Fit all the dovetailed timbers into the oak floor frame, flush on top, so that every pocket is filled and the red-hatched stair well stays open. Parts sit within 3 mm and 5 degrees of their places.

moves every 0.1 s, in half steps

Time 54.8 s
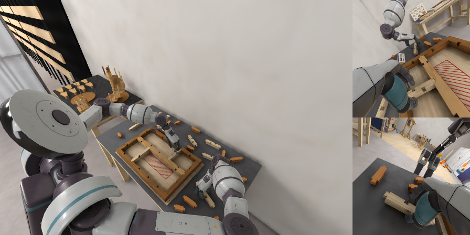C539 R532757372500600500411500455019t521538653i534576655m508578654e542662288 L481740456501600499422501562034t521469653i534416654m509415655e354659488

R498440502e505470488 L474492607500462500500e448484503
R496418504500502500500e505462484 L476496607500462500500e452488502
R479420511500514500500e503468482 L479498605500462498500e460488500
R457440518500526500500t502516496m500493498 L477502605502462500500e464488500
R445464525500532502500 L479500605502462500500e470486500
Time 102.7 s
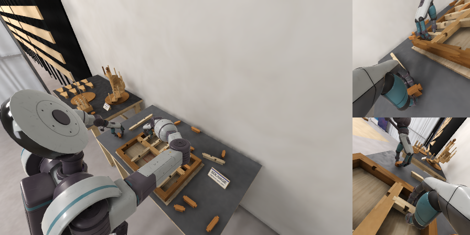C539 R426751502497600500428498569028t520534653i533582654m509582654e496671388 L350759517500600500417500444020t521463653i534423655m509422654e254640445

R525428489500506500500t501496500e535450486 L500494500i499509497m500507497
R555442477500516500500t501499500e554452467 L500482500t502483495m500508497
R580472460498524500500e567462447 L500468498
R594488455498526502500e571468438 L502438498t502484496e477494471
R596494455500526502500e565472435 L508416494e474492463
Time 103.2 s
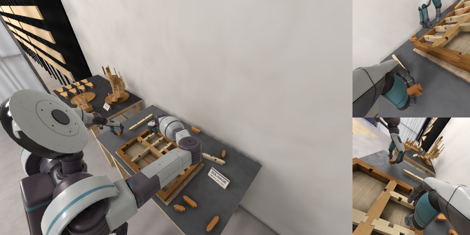C539 R442739495498600501440498580034t521531653i534585654m509585654e511659378 L350751517500600500417500444019t521462653i534424655m509422654e252639441

R594502455500528500500e559478435 L529420473500498498500e479494471
R594498457500528500500e556476433 L553438453498498498500t501486496i499508498m499507498e489494483
R596502455498526500500e549480434 L569468436496498500500e502502502
R598502455498526500500e545482434 L580486430496496500500m499506498e509506515
R596502457498528498500e541484436 L584498426498496498500t501487497e515510523
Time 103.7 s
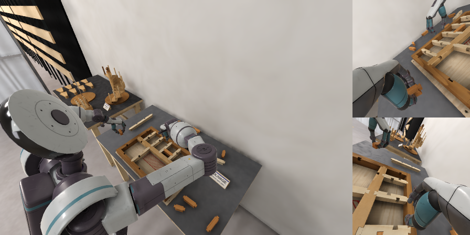C539 R468739483498600501462498592034t521531653i534585654m509585654e526653359 L364737503501600499419500442019t521462653i534424655m509422655e250638439

R594502457498528498500e539488434 L582500424498496498500t501488497i499507498m500506498
R594500457500528500500e535490434 L580500424
R594498457500526500500e531492434 L580498426496498498500m500505498
R594500455498526498500e529494433 L580500426496498498500t501489497
R596502455498528498500e525496437 L580502426498496498500i499506498
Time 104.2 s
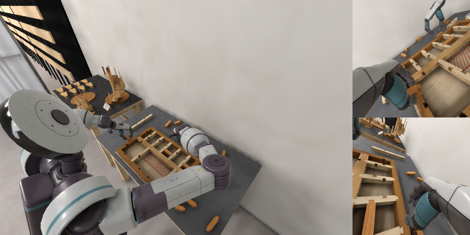C539 R494739470499600501487498599034t521531653i534585654m509585654e535651341 L386737483503600497421500439019t521463653i534424655m509422655e257642449

R596500457500528500500e523496437 L582500426498496498500
R596498457500528500500e519496441 L582498426498498498500
R594504455498526498500e517500443 L580500424498498498500
R596500457500526498500e515498445 L580500426498496498500
R594500457500528500500e513500447 L580502426496496498500
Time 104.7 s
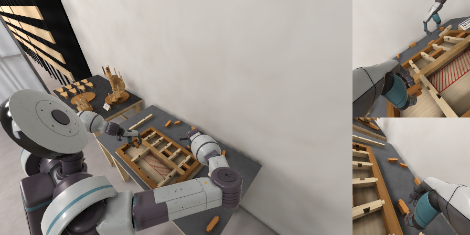C539 R520739458499600502513499599034t521531653i534585654m509585654e541650325 L408737463505600495423501436019t521463653i534424655m509422654e276646466

R596500457498528500500e511498450 L582500424t502488497
R594500457498528498500e508498454 L580500424498498500500
R594502457500528498500e508500454 L580500424498496500500
R594504457500526500500e506502458 L582500426498496498500
R592512457498526500500e504506464 L580500426
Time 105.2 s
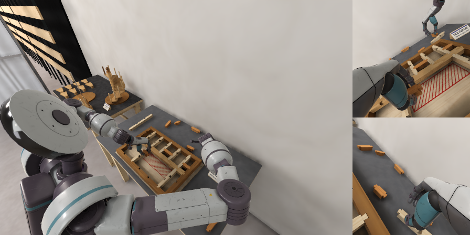C539 R544739447499600501536499593034t521531653i533585654m509585654e543650312 L428737444506600493425500434019t522463653i534424655m509422654e307654482

R582526462500524498500e501512476 L580498426498498498500
R564550469500518498500 L580502424498496498500
R537548484500510498500 L582502426
R512538495 L582502426498498498500e644540501
R500518500 L580498424498496498500e642532495
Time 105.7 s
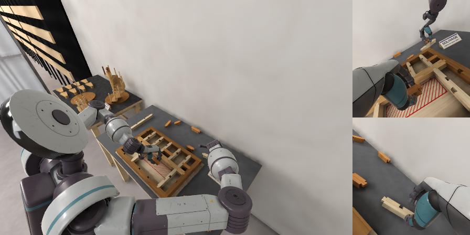C539 R561749440500600501551499586034t521531653i533585654m509585654e543655308 L452737421508599491427500432019t522463653i534424655m509422654e345665487

R498506500 L578498424e639534485
L580500424500498498500e633534475
L578504426498496498500e626534468
L576510430498496498500e614532464
R500502500 L567518437498498498500e596534461
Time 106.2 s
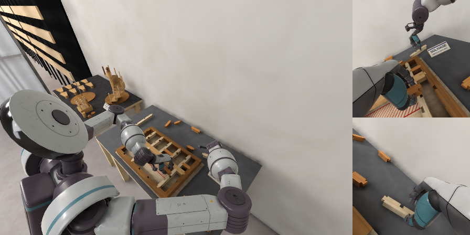C539 R561750439500600501551499586034t521531653i533585654m509585654e543656308 L471738403509599490429500429019t522463653i534424655m509422654e381674480

L544524458e560528471
L521526479e527522483
L506514494e506512492
Le500504498
hold
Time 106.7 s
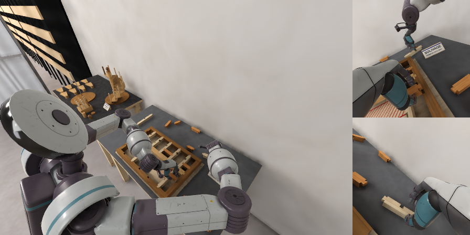C539 R561750440500600501551499586034t521531653i533585654m509585654e543656308 L480743395510599490430500429019t522463653i534424655m509422654e389678476

hold
L500500500
hold
hold
hold
R500510500 L500504502500494500500
